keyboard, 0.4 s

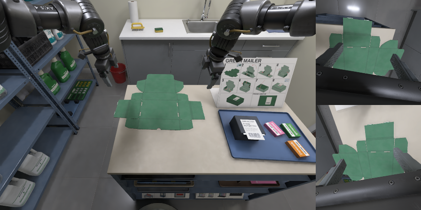R 236 401 547, 0 97 25, 6 25 -97, 110. L -223 400 560, 2 97 24, 12 -24 96, 110. Base. Head 0 48. Camera 1546, 0 74 67, 100 0 0

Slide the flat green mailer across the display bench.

R> d5 f41 w72 i4 e4 j1 L> a3 f42 w76 i4 q4 l1
